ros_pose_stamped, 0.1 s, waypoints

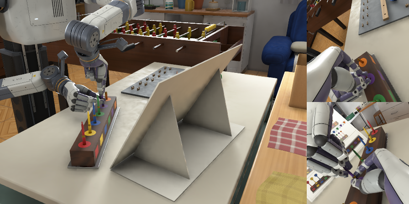R 452 -54 73, 77 58 -27, 60 -80 0, 0, tips 15 38 125, 16 56 126, 6 45 64, -10 42 57, -22 41 53. L 457 -51 109, 0 0 -100, 60 -80 0, 0, tips 15 -37 125, 16 -56 126, 7 -45 63, -10 -42 56, -22 -42 51. Base. Camera 1149 -628 448, -58 71 -40, 77 63 0
right_pose: {position: {x: 0.4517, y: -0.0541, z: 0.0732}, orientation: {x: -0.757, y: -0.252, z: -0.570, w: 0.193}}
right_gripper: {position: 0.0000}
right_thumb: {thumb_x: 0.0151, thumb_y: 0.0375, thumb_z: 0.1248}
right_index: {index_x: 0.0160, index_y: 0.0559, index_z: 0.1258}
right_middle: {middle_x: 0.0064, middle_y: 0.0449, middle_z: 0.0644}
right_ring: {ring_x: -0.0103, ring_y: 0.0421, ring_z: 0.0574}
right_little: {little_x: -0.0216, little_y: 0.0407, little_z: 0.0525}
left_pose: {position: {x: 0.4567, y: -0.0513, z: 0.1093}, orientation: {x: 0.948, y: 0.319, z: 0.001, w: 0.002}}
left_gripper: {position: 0.0000}
left_thumb: {thumb_x: 0.0151, thumb_y: -0.0373, thumb_z: 0.1247}
left_index: {index_x: 0.0161, index_y: -0.0564, index_z: 0.1256}
left_middle: {middle_x: 0.0068, middle_y: -0.0450, middle_z: 0.0630}
left_ring: {ring_x: -0.0105, ring_y: -0.0422, ring_z: 0.0560}
left_little: {little_x: -0.0221, little_y: -0.0419, little_z: 0.0508}
base: {forward: 0.0000, left: 0.0000, turn_left: 0.000}

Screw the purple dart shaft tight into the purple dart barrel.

right_pose: {position: {x: 0.4517, y: -0.0544, z: 0.0733}, orientation: {x: -0.757, y: -0.255, z: -0.571, w: 0.190}}
right_thumb: {thumb_x: 0.0141, thumb_y: 0.0445, thumb_z: 0.1228}
right_index: {index_x: 0.0170, index_y: 0.0479, index_z: 0.1228}
right_middle: {middle_x: 0.0063, middle_y: 0.0449, middle_z: 0.0643}
right_ring: {ring_x: -0.0105, ring_y: 0.0415, ring_z: 0.0578}
right_little: {little_x: -0.0213, little_y: 0.0407, little_z: 0.0525}
left_pose: {position: {x: 0.4574, y: -0.0520, z: 0.1086}, orientation: {x: 0.948, y: 0.319, z: 0.001, w: 0.002}}
left_gripper: {position: 0.0036}
left_thumb: {thumb_x: 0.0151, thumb_y: -0.0341, thumb_z: 0.1246}
left_index: {index_x: 0.0151, index_y: -0.0597, index_z: 0.1255}
left_middle: {middle_x: 0.0068, middle_y: -0.0450, middle_z: 0.0628}
left_ring: {ring_x: -0.0107, ring_y: -0.0424, ring_z: 0.0558}
left_little: {little_x: -0.0214, little_y: -0.0411, little_z: 0.0514}
base: {forward: 0.0000, left: -0.0002, turn_left: 0.000}
